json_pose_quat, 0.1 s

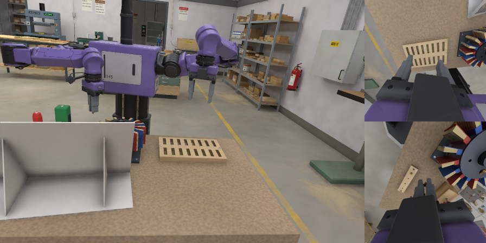R 348 -55 163, 0 0 -100, 59 81 0, 10. L 439 392 291, 0 0 -100, -17 -99 0, 63. Base. Camera 1295 350 515, -93 -2 -36, -6 99 10
{"right": {"position": [0.348, -0.055, 0.163], "rotation": [0.002, 0.310, 0.951, -0.001], "gripper": 0.010}, "left": {"position": [0.439, 0.392, 0.291], "rotation": [0.000, -0.996, 0.086, -0.001], "gripper": 0.063}, "base": [0.000, 0.000, 0.000]}

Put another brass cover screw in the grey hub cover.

{"right": {"position": [0.366, 0.039, 0.185], "rotation": [0.001, 0.310, 0.951, 0.002], "gripper": 0.000}}
